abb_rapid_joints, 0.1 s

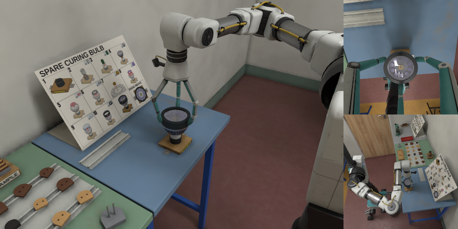R joints 97 42 -84 126 94 -95 -152, 495 -98 123, 0 0 -100, -56 -83 0, 95, tips 0 -54 199, 46 27 200, -47 27 200. Torso joints 284. Base. Camera 100 528 644, 45 -69 -57, -83 -55 0
MoveAbsJ [96.8,41.9,-84.3,125.6,94.5,-95.0,-152.2], vmax, fine, tool0;
g_MoveTo 94.7;
Set_thumb [0.0,-54.0,199.4];
Set_index [46.4,26.9,199.7];
Set_middle [-46.6,26.7,199.6];
Set_torso [283.7];
Set_base [0.0,0.0,0.0];

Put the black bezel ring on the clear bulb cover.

MoveAbsJ [96.8,42.1,-84.6,126.2,93.8,-94.7,-131.9], vmax, fine, tool0;
g_MoveTo 80.1;
Set_thumb [0.0,-50.4,199.6];
Set_index [41.0,23.4,199.6];
Set_middle [-41.1,23.3,199.5];
Set_base [0.1,0.0,0.0];
